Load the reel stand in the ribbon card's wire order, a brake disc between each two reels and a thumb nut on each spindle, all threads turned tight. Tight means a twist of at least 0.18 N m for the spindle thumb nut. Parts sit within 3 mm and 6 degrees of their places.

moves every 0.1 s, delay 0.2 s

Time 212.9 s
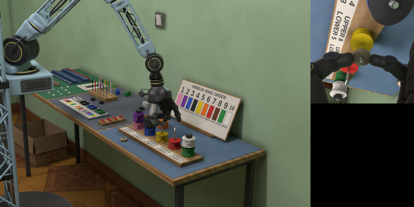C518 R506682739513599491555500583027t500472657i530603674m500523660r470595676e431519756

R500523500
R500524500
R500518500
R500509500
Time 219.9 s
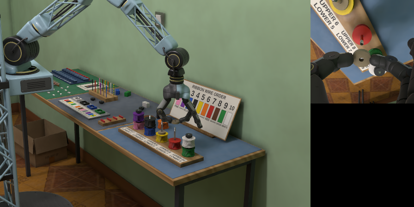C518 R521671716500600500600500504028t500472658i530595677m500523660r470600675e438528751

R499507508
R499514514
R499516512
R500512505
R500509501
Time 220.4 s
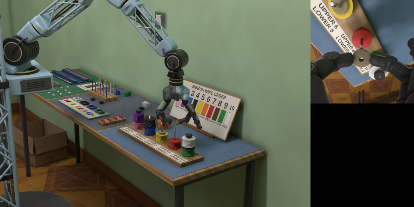C518 R520674719500600500600500503028t500472658i530595677m500523660r470600675e439529752

R500507500
R500504500
hold
hold
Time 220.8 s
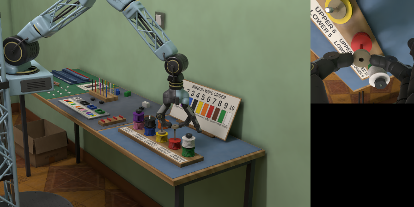C518 R520678720500600500600500503028t500472658i530595677m500523660r470600675e440531752

hold
R500504500
R500508500
R500509500
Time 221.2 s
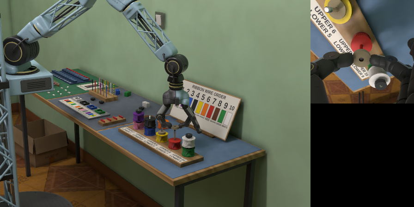C518 R520679720500600500600500503028t500472658i530595677m500523660r470600675e440531752

R500507500
R499505500
R500506500
R500516500
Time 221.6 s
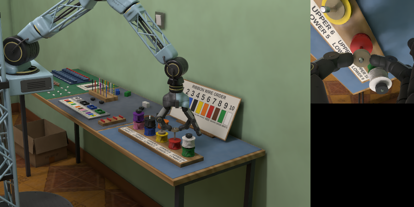C518 R521682720500600500600500503028t500472658i530595677m500523660r470600675e442533752

R500526501
R500529501
R500519500
R500508500
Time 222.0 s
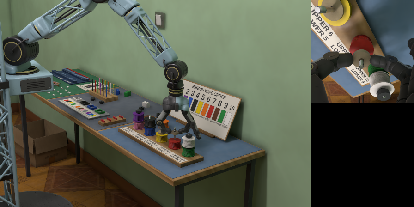C518 R520687720500600500600500503028t500472658i530595677m500524660r470600675e444536751

R500504500
hold
hold
Rt500504499m500494498
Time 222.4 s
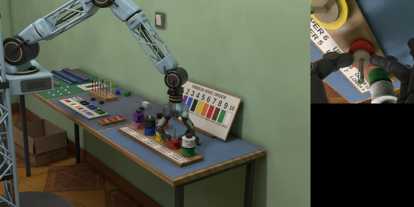C518 R520693720500600500600500503028t500472658i530595677m500523660r470600675e446539750

Rt500501500m500498500
Rt500499500m500501500
hold
Rt500499500
